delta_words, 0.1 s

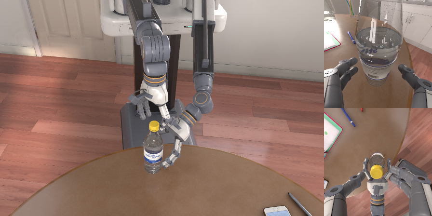R -2 589 625, 0 100 0, -67 0 74, 55, tips 0 -37 145, 12 35 146, -12 36 147. L 8 750 630, -67 50 -55, -63 0 78, 92, tips 0 55 146, 12 -53 147, -12 -54 147. Camera 819, 3 65 76, 100 -4 0

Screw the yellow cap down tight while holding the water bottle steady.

R left 2 up 26 away 12 open 1t500500500i500501500m500501500 L right 13 up 8 away 12 open 1t500500500i500500500m500500500
